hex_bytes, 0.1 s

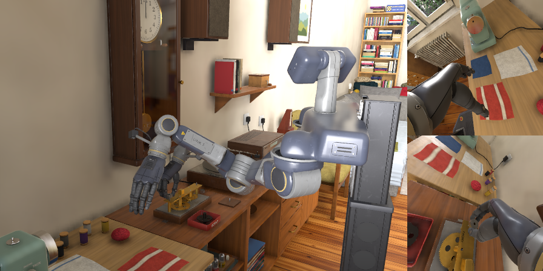R -131 599 1413, 0 100 0, -73 0 -69, 19, tips 15 29 124, 23 62 125, 6 63 125, -10 43 56, -22 42 51. L -179 461 1046, -7 99 14, 32 -11 94, 96, tips 15 12 123, 21 -106 124, 4 -106 125, -13 -107 122, -28 -104 102. Base. Camera 709, 0 24 97, 100 -2 0

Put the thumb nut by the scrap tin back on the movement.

8027FA802800800800F5D80B80F7F7800800800800800800800800800800800800800800800800800800000800800800800800800800800800800800800800800800800800800
